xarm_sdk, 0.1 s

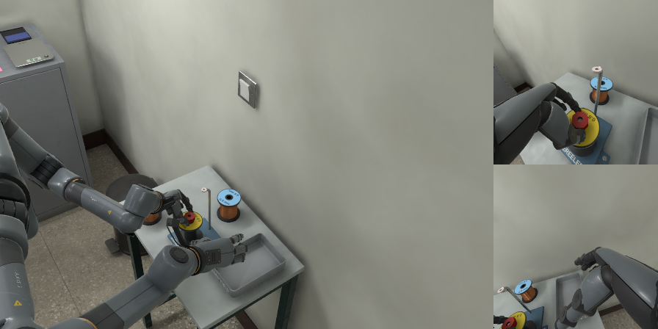R 496 -296 255, 32 65 -69, 90 -44 1, 96, tips 17 -13 122, 29 106 123, 6 107 125, -18 107 121. L 519 -66 116, 39 -31 -87, -50 -87 8, 16, tips 15 -24 123, 25 -68 125, 6 -44 64, -13 -41 57. Camera 130 -935 1184, 42 61 -67, 85 -53 5
right.set_servo_cartesian([496.2, -295.7, 254.5, 179.2, -46.3, 64.4])
right.set_gripper_position(850)
right.move_thumb(16.9, -12.7, 121.9)
right.move_index(29.1, 106.0, 123.5)
right.move_middle(5.6, 107.0, 124.6)
right.move_ring(-18.0, 106.8, 121.1)
left.set_servo_cartesian([519.3, -65.8, 116.2, 174.7, -29.5, -27.2])
left.set_gripper_position(142)
left.move_thumb(14.9, -23.7, 123.2)
left.move_index(25.5, -68.3, 124.8)
left.move_middle(5.6, -44.1, 64.0)
left.move_ring(-13.4, -41.4, 56.5)

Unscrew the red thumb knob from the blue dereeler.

right.set_servo_cartesian([496.4, -295.8, 254.4, 179.2, -46.3, 64.4])
right.move_thumb(16.8, -12.7, 121.9)
left.set_servo_cartesian([518.4, -67.5, 116.0, 175.3, -29.3, -14.9])
left.set_gripper_position(128)
left.move_thumb(14.8, -24.7, 123.1)
left.move_index(25.3, -67.9, 124.5)
left.move_middle(5.6, -43.9, 64.3)
left.move_ring(-13.5, -41.2, 56.5)
